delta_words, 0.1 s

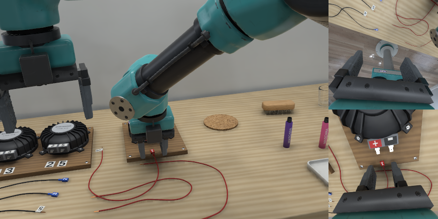R -48 377 633, -3 98 21, 98 0 17, 40. L -173 173 400, 0 100 0, 95 0 32, 94. Camera 412, -2 40 91, 100 5 0

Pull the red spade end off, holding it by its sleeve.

R right 1 up 37 near 5 open 30 L right 0
